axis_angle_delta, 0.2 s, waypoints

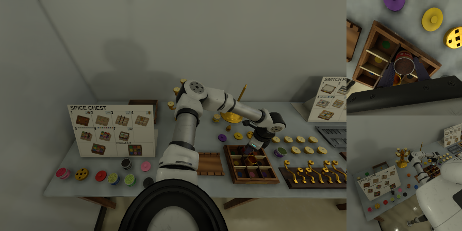R 573 -404 69, 0 0 -100, 71 -70 0, 45. Base. Head 0 48. Camera 249 0 697, 67 0 -74, 0 -100 0

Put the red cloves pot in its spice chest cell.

position: -0.1 0.0 -1.3; rotation: -0.88 0.11 0.47 0.7; gripper: 3.5
base: 0.0 -0.1 0.0
head: 0.1 0.1
